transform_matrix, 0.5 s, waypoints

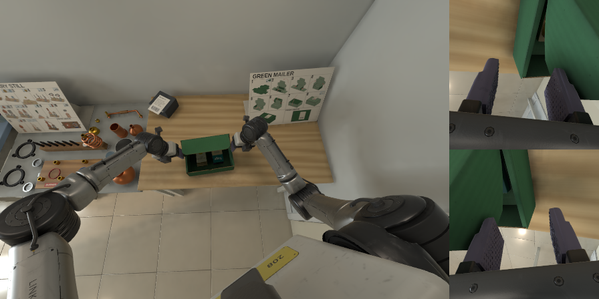R 421 -238 937, 11 25 -96, -37 -89 -27, 54. L 535 36 938, -11 -25 -96, -37 -89 27, 54. Base. Head -31 69. Camera 208 -29 1654, 31 -19 -93, -52 -85 0
right matrix: 0.922 -0.371 0.107 0.421 -0.386 -0.888 0.249 -0.238 0.002 -0.271 -0.962 0.937; gripper: 0.054
left matrix: 0.922 -0.372 -0.107 0.535 -0.387 -0.887 -0.252 0.036 -0.001 0.273 -0.962 0.938; gripper: 0.054
base: 0.000 0.000 0.000
head: -0.548 1.201

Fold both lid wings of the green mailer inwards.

right matrix: 0.922 -0.372 0.108 0.407 -0.387 -0.888 0.249 -0.227 0.003 -0.271 -0.963 0.909
left matrix: 0.922 -0.371 -0.107 0.518 -0.386 -0.887 -0.253 0.038 -0.001 0.275 -0.961 0.911
